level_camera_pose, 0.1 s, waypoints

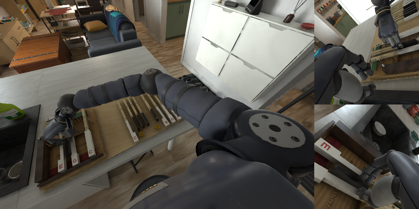R -416 516 198, -9 100 1, -87 -8 -49, 13, tips 15 33 124, 24 61 125, 6 61 126, -10 43 56, -22 42 51. L -627 369 73, 17 96 24, -55 29 -78, 14, tips 15 -32 124, 23 -61 125, 6 -61 125, -10 -40 66, -21 -39 59. Base. Camera 1500, 0 79 62, 100 0 0
R396629300491600501413492451013t500500500i500500500m500500500r500500500l500500500 L343592268517596524445529422014t500500500i500500500m500500500r500500500l500500500 B500500500

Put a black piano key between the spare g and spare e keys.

R396629300490599502413492452014 L343592268517596523444529422014t500499500i501500500m500501500l501500500 B500500499
